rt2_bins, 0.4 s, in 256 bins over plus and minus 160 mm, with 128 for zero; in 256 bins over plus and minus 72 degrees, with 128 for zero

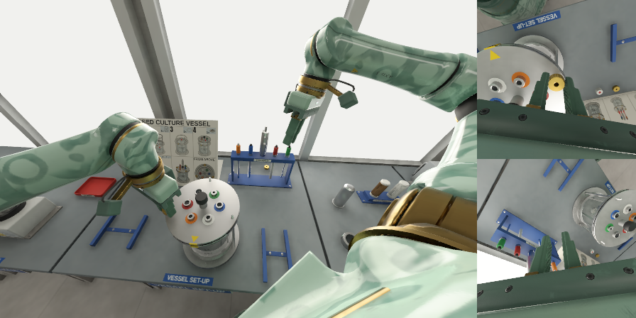R 348 -363 1161, 0 24 -97, -25 94 23, 18. L 409 -16 1046, -1 0 -100, 91 42 -1, 24. Base. Head -34 42. Camera 126 -47 1409, 62 -41 -66, -55 -83 0

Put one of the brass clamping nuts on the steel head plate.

0 128 128 128 128 128 128 214 128 128 122 128 128 79 255 128 128 128 128 128
